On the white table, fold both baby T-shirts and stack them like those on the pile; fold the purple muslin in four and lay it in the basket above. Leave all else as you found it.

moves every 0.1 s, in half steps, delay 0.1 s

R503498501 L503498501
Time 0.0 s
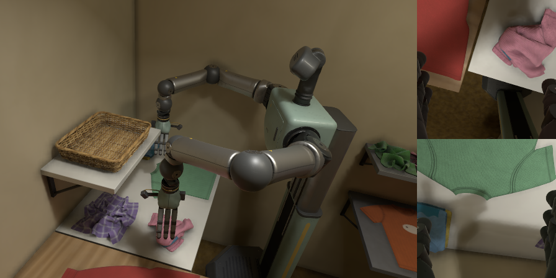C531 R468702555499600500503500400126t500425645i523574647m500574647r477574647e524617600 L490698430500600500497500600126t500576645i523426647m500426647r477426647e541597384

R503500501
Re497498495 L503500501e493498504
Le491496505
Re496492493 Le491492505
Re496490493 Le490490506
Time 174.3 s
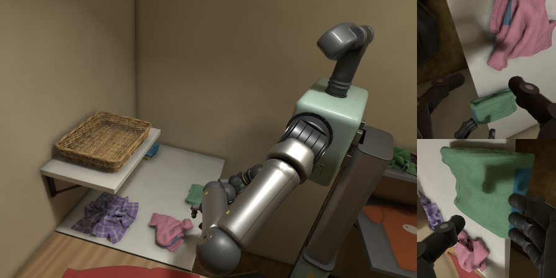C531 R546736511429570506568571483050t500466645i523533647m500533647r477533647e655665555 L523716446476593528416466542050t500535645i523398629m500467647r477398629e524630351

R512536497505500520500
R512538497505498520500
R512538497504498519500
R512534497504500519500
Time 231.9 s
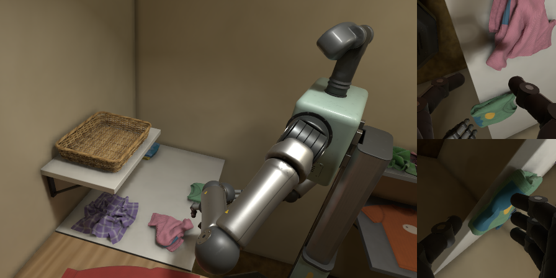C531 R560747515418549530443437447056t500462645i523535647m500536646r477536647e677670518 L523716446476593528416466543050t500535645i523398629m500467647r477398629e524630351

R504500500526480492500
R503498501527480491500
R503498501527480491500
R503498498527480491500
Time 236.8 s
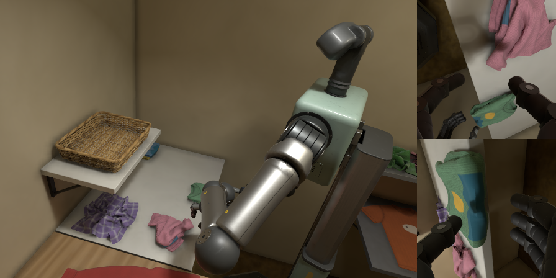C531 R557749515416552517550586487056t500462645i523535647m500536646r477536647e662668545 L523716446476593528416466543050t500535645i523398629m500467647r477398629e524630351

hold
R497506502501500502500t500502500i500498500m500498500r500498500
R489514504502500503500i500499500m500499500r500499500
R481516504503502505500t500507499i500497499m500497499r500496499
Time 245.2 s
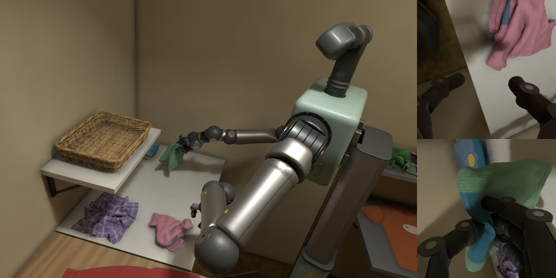C531 R491704561433563538554577468002t500491644i523504644m500511648r477503645e620667551 L523716446476593528416466543050t500535645i523398629m500467647r477398629e524630351

hold
hold
hold
hold
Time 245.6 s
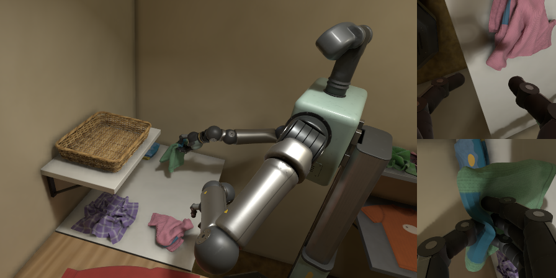C531 R491704561433563538554577468002t500491644i523504644m500511648r477503645e620667551 L523716446476593528416466543050t500535645i523398629m500467647r477398629e524630351

hold
hold
hold
hold
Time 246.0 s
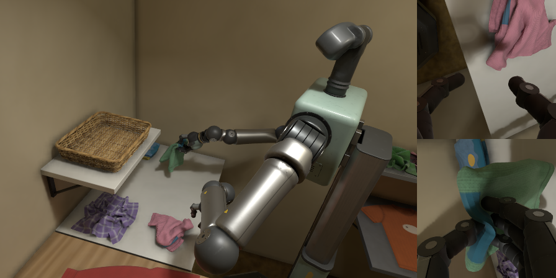C531 R491704561433563538554577468002t500491644i523504644m500511648r477503645e620667551 L523716446476593528416466543050t500535645i523398629m500467647r477398629e524630351

hold
hold
hold
hold
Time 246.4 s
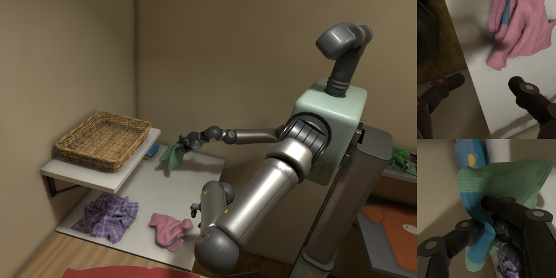C531 R491704561433563538554577468002t500491644i523504644m500511648r477503645e620667551 L523716446476593528416466543050t500535645i523398629m500467647r477398629e524630351

hold
hold
hold
hold
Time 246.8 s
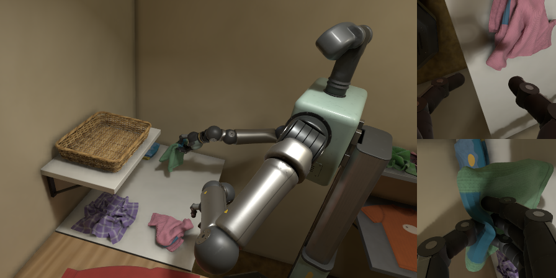C531 R491704561433563538554577468002t500491644i523504644m500511648r477503645e620667551 L523716446476593528416466543050t500535645i523398629m500467647r477398629e524630351

hold
hold
hold
hold
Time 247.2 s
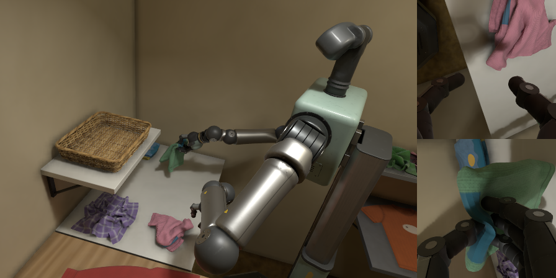C531 R491704561433563538554577468002t500491644i523504644m500511648r477503645e620667551 L523716446476593528416466543050t500535645i523398629m500467647r477398629e524630351

hold
hold
hold
hold
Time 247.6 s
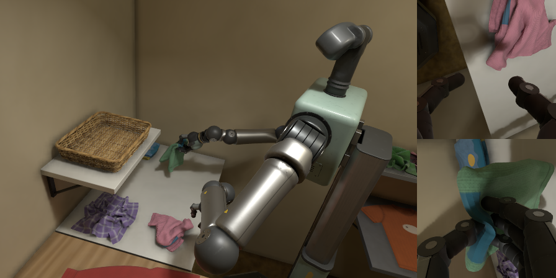C531 R491704561433563538554577468002t500491644i523504644m500511648r477503645e620667551 L523716446476593528416466543050t500535645i523398629m500467647r477398629e524630351

hold
B503500500
B511501500
B522502500
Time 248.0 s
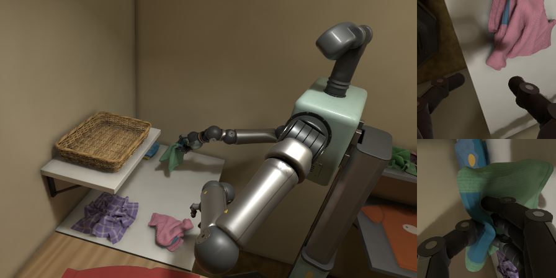C531 R491704562433563538554578468002t500491644i523504644m500511648r477503645e620667551 L523716447476593528416465543050t500535645i523398629m500467647r477398629e523630351

B533503500
B543503499
B550504499
B552504500
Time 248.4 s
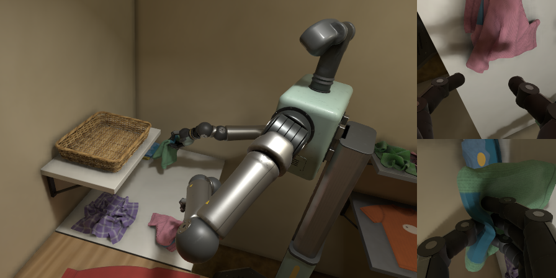C531 R477704569433563538554578468002t500491644i523504644m500511648r477503645e608667557 L509716454476593528416465543050t500535645i523398629m500467647r477398629e512630357

B553504500
B550503500
B545503499
B537503499
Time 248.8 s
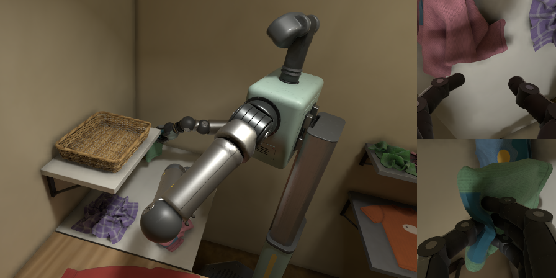C531 R457705580433563538554577467002t500491644i523504644m500511648r477503645e589667567 L488716464476593528416466543050t500535645i523398629m500467647r477398629e492630368

B527503500
B516502500
hold
hold
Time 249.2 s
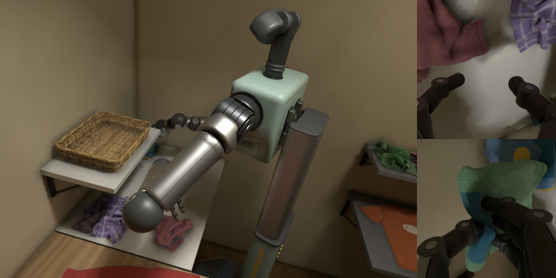C531 R447705584433564538555577467002t500491644i523504644m500511648r477503645e578667573 L479716469476593528416466543050t500535645i523398629m500467647r477398629e480630373

hold
hold
hold
hold
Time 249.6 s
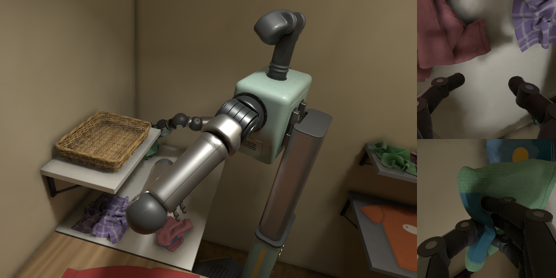C531 R449704584433563538554578467002t500491644i523504644m500511648r477503645e578667573 L481716468476593528417465543050t500535645i523398629m500467647r477398629e481630373

hold
hold
hold
hold
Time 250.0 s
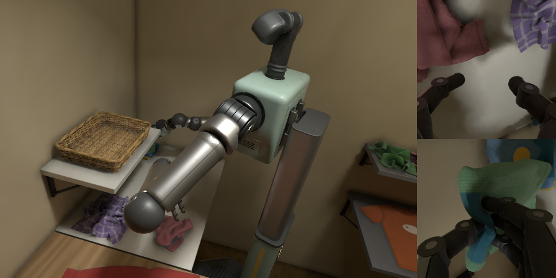C531 R448704584433563538554577467002t500491644i523504644m500511648r477503645e578667573 L480716469476593528416466543050t500535645i523398629m500467647r477398629e480630374

hold
hold
hold
hold
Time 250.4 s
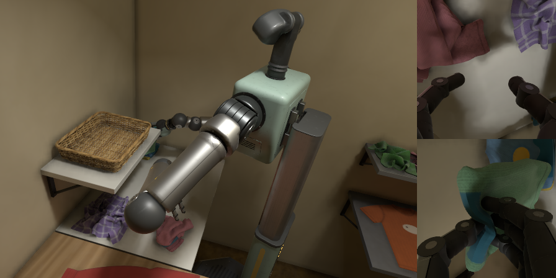C531 R448704584433563538554577467002t500491644i523504644m500511648r477503645e578667573 L480716469476593528416466543050t500535645i523398629m500467647r477398629e480630374

hold
hold
hold
hold
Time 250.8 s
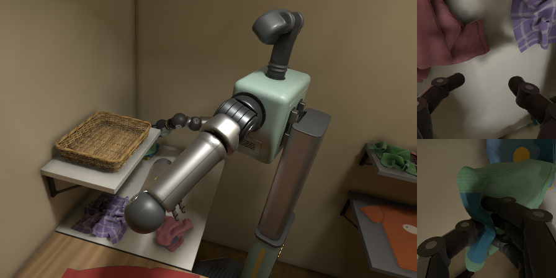C531 R448704584433563538554577467002t500491644i523504644m500511648r477503645e578667573 L480716469476593528416465543050t500535645i523398629m500467647r477398629e480630374

hold
hold
hold
hold
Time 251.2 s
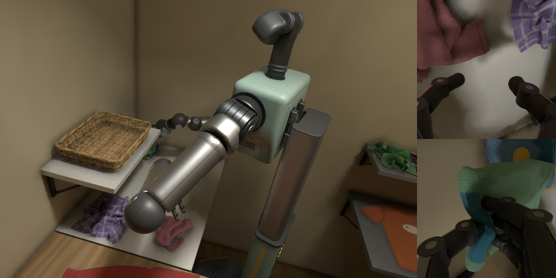C531 R448704584433563538554577467002t500491644i523504644m500511648r477503645e578667573 L480716469476593528416466543050t500535645i523398629m500467647r477398629e480630374

hold
hold
hold
hold
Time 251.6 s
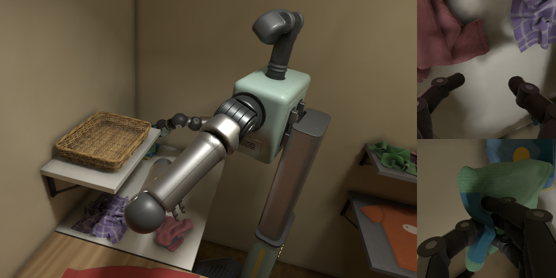C531 R448704584433563538554577467002t500491644i523504644m500511648r477503645e578667573 L480716469476593528416466543050t500535645i523398629m500467647r477398629e480630374

hold
hold
hold
hold
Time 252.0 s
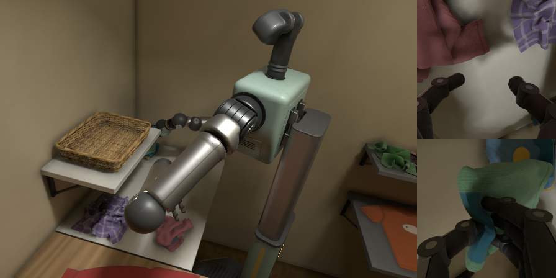C531 R448704584433563538554577467002t500491644i523504644m500511648r477503645e578667573 L480716469476593528416466543050t500535645i523398629m500467647r477398629e480630374

hold
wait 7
R499498503
R491498517
R480498530
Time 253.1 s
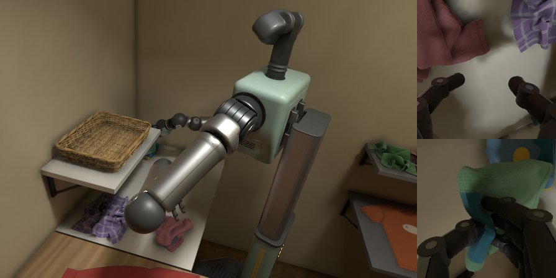C531 R448704584433563538554577467002t500491644i523504644m500511648r477503645e577667573 L480716469476593528416466543050t500535645i523398629m500467647r477398629e480630374

R474498538500498500500
R474498538
R474496538497498499500
R474496538
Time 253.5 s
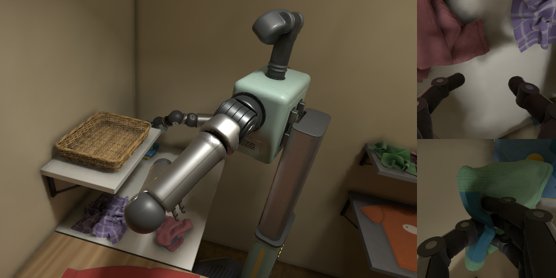C531 R443704592433563538555577468002t500491644i523504644m500511648r477503645e573665573 L480716469476593528416466543050t500535645i523398629m500467647r477398629e480630374

R474496538
R475498537e466488497
R473500534500496500500e466488497
R470500531500494500500
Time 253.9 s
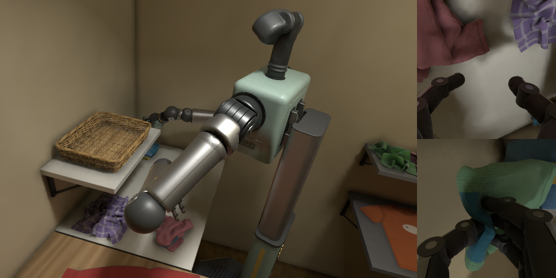C531 R436704600433564537555577468002t500491644i523504644m500511648r477503645e566663573 L480716469476593528416466543050t500535645i523398629m500467647r477398629e480630374

R469500530500494500500
R470500529500494500500
R470500529500494500500
R470500529500494500500
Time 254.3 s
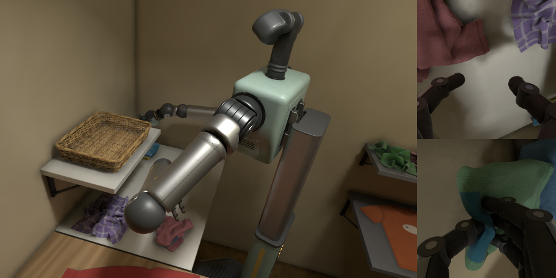C531 R429705606431564534557576470002t500491644i523504644m500511648r477503645e559659574 L480716469476593528416466543050t500535645i523398629m500467647r477398629e480630374

R469500530500494500500
R470500529
R482498517501498502500
hold
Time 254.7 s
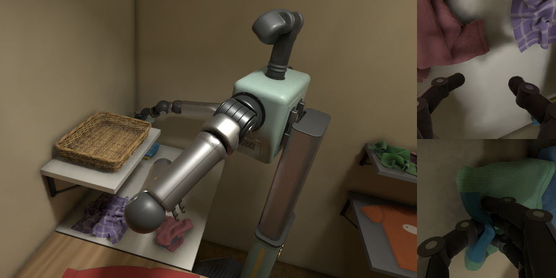C531 R421705612430565531558576472002t500491644i523504644m500511648r477503645e550653575 L480716469476593528416466543050t500535645i523398629m500467647r477398629e480630374

hold
hold
hold
hold
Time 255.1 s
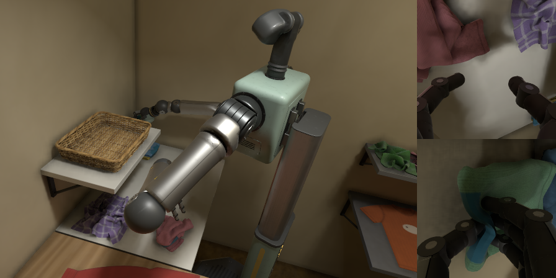C531 R421705613430564531558577473002t500491644i523504644m500511648r477503645e549652575 L480716469476593528416465543050t500535645i523398629m500467647r477398629e480630373

hold
hold
hold
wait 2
R505506501
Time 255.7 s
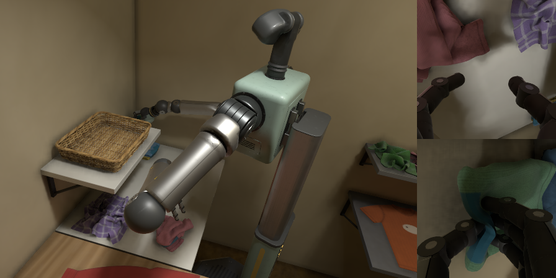C531 R421705613430564531558577473002t500491644i523504644m500511648r477503645e549652575 L480716469476593528416466543050t500535645i523398629m500467647r477398629e480630373

R507514500
R508518498497500499500
R510518497
R517516497501500502500
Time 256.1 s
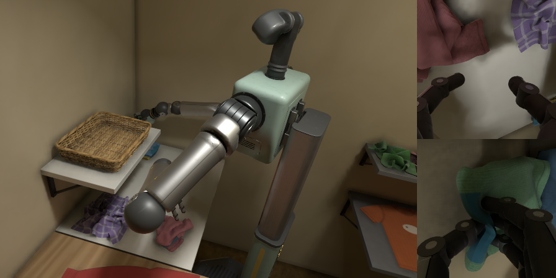C531 R421709613430565531558576472002t500491644i523504644m500511648r477503645e549652575 L480716469476593528416466543050t500535645i523398629m500467647r477398629e480630373

R527516494502500503500
R530514492503500505500
R528514493501498506500e528522493
R530514492501498506500
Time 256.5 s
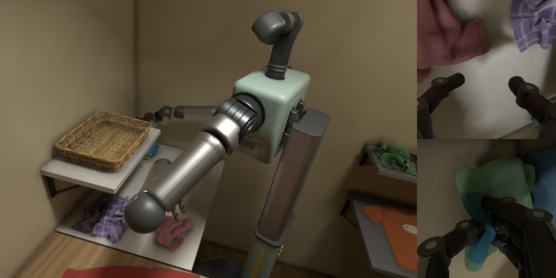C531 R426713612428562532556578474002t500491644i523504644m500511648r477503645e554656575 L480716469476593528416466543050t500535645i523398629m500467647r477398629e480630373

R532518491503500505500
R530518492503500505500
R529518490501498506500
R532518491502498508500
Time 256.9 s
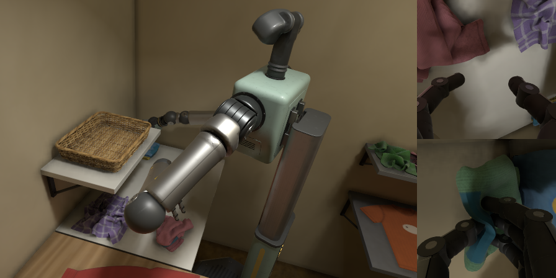C531 R432716610426559532554581475002t500491644i523504644m500511648r477502645e561661574 L480716469476593528416466543050t500535645i523398629m500467647r477398629e480630374

R532518491504498507500
R527520491503498505500
R522518494502498503500
R520520495502500503500
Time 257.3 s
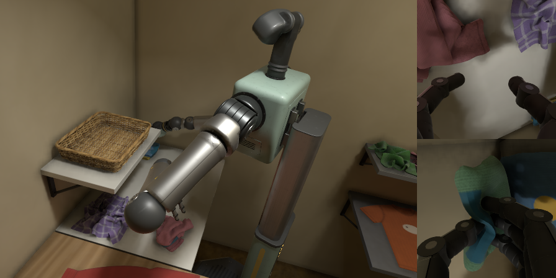C531 R438721608423555532551583478002t500491644i523504644m500511648r477502645e568664573 L480716469476593528416466543050t500535645i523398629m500467647r477398629e480630374

R521520492501500506500
R521520492501498506500
R520518495502498503500
R522518494502498503500
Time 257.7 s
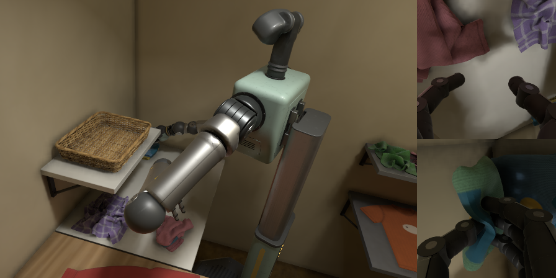C531 R441726607421552532548585479003t500490644i523504644m500511648r477502645e572666572 L480716469476593528416466543050t500535645i523398629m500467647r477398629e480630374

R520518495502500503500
R514510496502500503500
hold
hold
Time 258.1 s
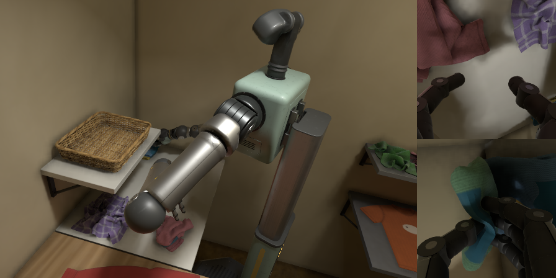C531 R445729606420550532546586480002t500490644i523504644m500511648r477502645e575667571 L480716469476593528416466543050t500535645i523398629m500467647r477398629e480630374

hold
hold
hold
R501498502
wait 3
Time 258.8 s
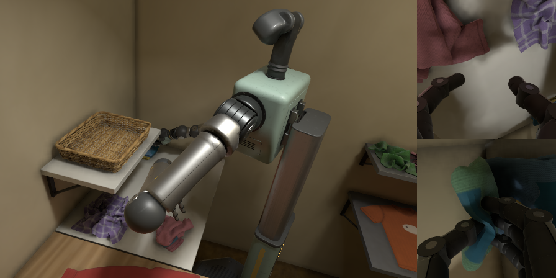C531 R444729606420550532546587480003t500490644i523504644m500511648r477502645e575667571 L480716469476593528416466543050t500535645i523398629m500467647r477398629e480630374

R510506497498500497500
R514512492497500495500
R516516491497500495500
R516516491498500492500
R517516493498500492500
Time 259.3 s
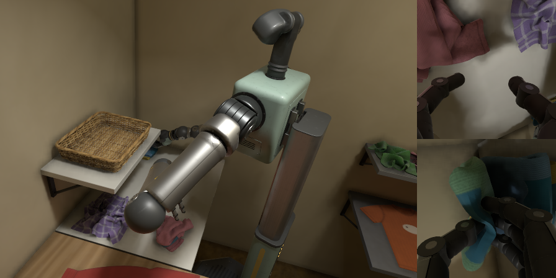C531 R446731605421553531549585479002t500491644i523503644m500511648r477502645e576667571 L480716469476593528416466543050t500535645i523398629m500467647r477398629e480630374

R516514491496500493500
R517516490495500491500
R518514492497498490500
R518516492497498490500
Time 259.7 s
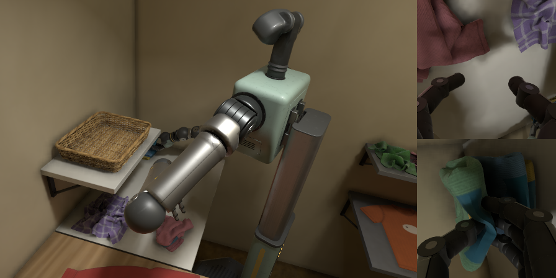C531 R449735603425559530554581477002t500491644i523503644m500511648r477502645e577668571 L480716469476593528416466543050t500535645i523398629m500467647r477398629e480630374

R518516492497498490500e502504496
R513508495496498493500
hold
R503504498
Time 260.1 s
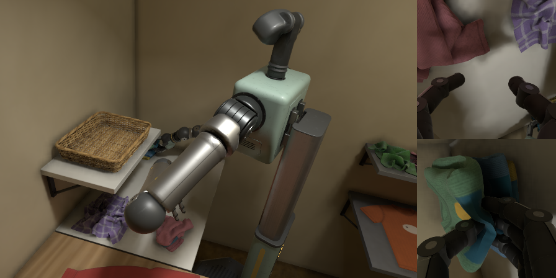C531 R452738601428564527559577476002t500490644i523503644m500510648r477502645e578668572 L480716469476593528417466543050t500535645i523398629m500467647r477398629e480630374

R502504499500500500500
hold
hold
hold
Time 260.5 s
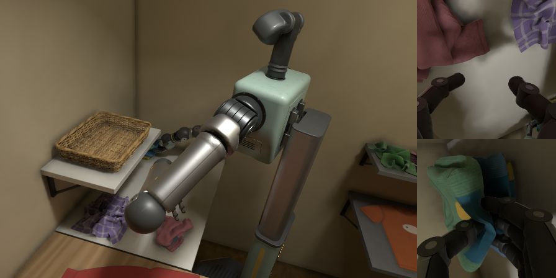C531 R452738601428564527560577476002t500490644i523503644m500510648r477502645e578668572 L480716469476593528416466543050t500535645i523398629m500467647r477398629e480630374

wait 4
R502496499
R502494499
R502494499
hold
hold
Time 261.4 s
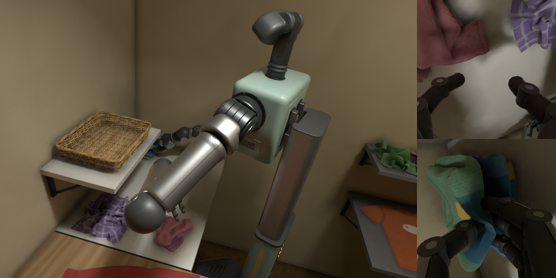C531 R452738601428564527560576476002t500490644i523503644m500511648r477502645e578668572 L480716469476593528416466543050t500535645i523398629m500467647r477398629e480630374

hold
R503494501499500498500
R503492501t500506497i500503501m500492497r500501500
R503492501499500498500t500494499i500512502m500504498r500512501
R503492501500500496500t500485501i500519502m500512498r500518501
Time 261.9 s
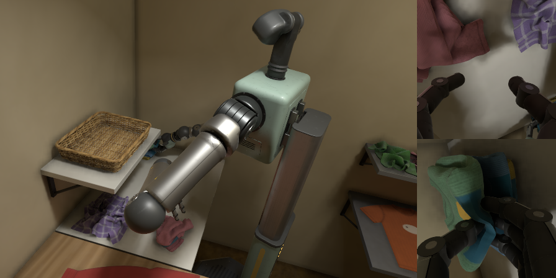C531 R453737601429565527560576475003t500490644i523504644m500511648r477502645e578668572 L480716469476593528416466543050t500535645i523398629m500467647r477398629e480630374

R503490501t500484501i500517501m500513498r500519501
R503490498498500497500t500487502i500511501m500511500r500514501
R503494498t500494501m500505501r500507501
R503492501498500497500m500502500
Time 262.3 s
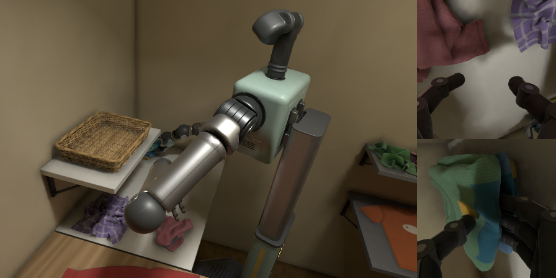C531 R453736601431567526562574475028t500477645i523522646m500523646r477522646e578667573 L480716469476593528416466543050t500535645i523398629m500467647r477398629e480630374

R504492500
R506492499499500498500
R522496490500502500500
R536498482501504502500
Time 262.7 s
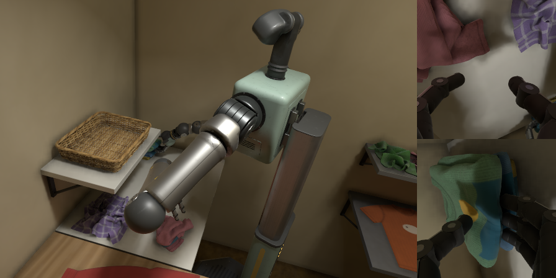C531 R453734601432569525564572474032t500475645i523524647m500524646r477524647e579667573 L480716469476593528416466543050t500535645i523398629m500467647r477398629e480630374

R544500479502504503500
R540500481503504505500
R525500488
R510498497
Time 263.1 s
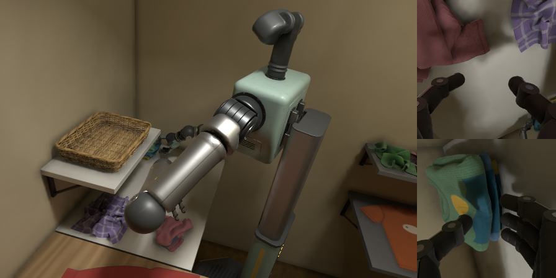C531 R461734597431567528562574473032t500475645i523524647m500524646r477524647e588669573 L480716469476593528416465543050t500535645i523398629m500467647r477398629e480630374

hold
hold
hold
hold
